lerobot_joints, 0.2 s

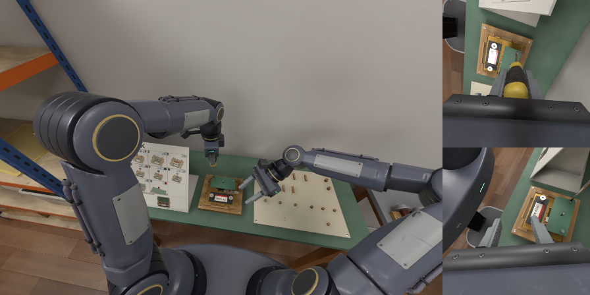R joints 37 46 57 114 -16 52 -87, 346 -38 1016, -31 64 -70, 90 44 0, 52. L joints -41 30 -27 96 -7 63 122, 448 103 1078, 0 0 -100, 98 20 0, 31. Torso joints 578. Base. Camera 50 10 1590, 66 10 -74, 14 -99 0
{"right_j1.pos": 37.1, "right_j2.pos": 46.5, "right_j3.pos": 57.4, "right_j4.pos": 113.6, "right_j5.pos": -15.7, "right_j6.pos": 52.2, "right_j7.pos": -86.6, "right_grip.pos": 47, "left_j1.pos": -40.7, "left_j2.pos": 29.6, "left_j3.pos": -26.7, "left_j4.pos": 96.0, "left_j5.pos": -6.9, "left_j6.pos": 63.2, "left_j7.pos": 121.5, "left_grip.pos": 28, "t1.pos": 577.9, "forward.pos": 0.0, "left.pos": 0.0, "turn_left.pos": 0.0}

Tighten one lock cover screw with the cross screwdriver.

{"right_j1.pos": 37.0, "right_j2.pos": 46.4, "right_j3.pos": 57.4, "right_j4.pos": 113.5, "right_j5.pos": -15.6, "right_j6.pos": 52.3, "right_j7.pos": -86.5, "right_grip.pos": 47, "left_j1.pos": -36.7, "left_j2.pos": 29.1, "left_j3.pos": -21.3, "left_j4.pos": 96.3, "left_j5.pos": -9.9, "left_j6.pos": 63.0, "left_j7.pos": 100.5, "left_grip.pos": 0, "t1.pos": 577.4, "forward.pos": 0.0, "left.pos": 0.0, "turn_left.pos": 0.0}
